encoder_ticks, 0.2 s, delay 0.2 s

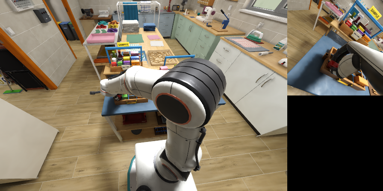R joints -41 8 120 -65 38 76, 539 302 84, 6 0 -100, 100 -4 6, 22, tips 21 46 177, 34 89 178, 9 90 178, -14 61 79, -31 59 72. Torso joints 484. Base. Camera 18 149 686, 64 -7 -76, -11 -99 0
1583,2137,3414,1312,2478,2912,22,21,46,177,34,89,178,9,90,178,-14,61,79,-31,59,72,484,0,0,2048

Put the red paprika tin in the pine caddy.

1583,2141,3415,1304,2475,2923,8,22,61,172,33,81,176,8,82,175,-15,60,80,-31,59,72,484,0,0,2048
